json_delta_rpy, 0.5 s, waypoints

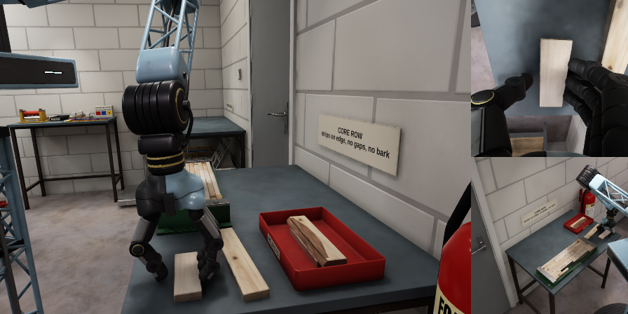R 621 -77 29, 7 3 -100, 90 44 7, 51, tips 0 -39 176, 30 36 178, 0 36 178, -30 36 178. Camera 855 -524 336, -27 94 -22, 96 27 -3

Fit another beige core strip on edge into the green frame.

{"arm": {"position": {"x": -16.8, "y": -6.8, "z": 0.0}, "rotation": {"roll": 1.1, "pitch": -1.7, "yaw": 0.0}, "thumb": {"thumb_x": 0.0, "thumb_y": 0.3, "thumb_z": 0.0}, "index": {"index_x": 0.0, "index_y": 0.1, "index_z": -0.1}, "middle": {"middle_x": 0.0, "middle_y": -0.4, "middle_z": 0.0}, "ring": {"ring_x": 0.0, "ring_y": -0.4, "ring_z": 0.1}}}
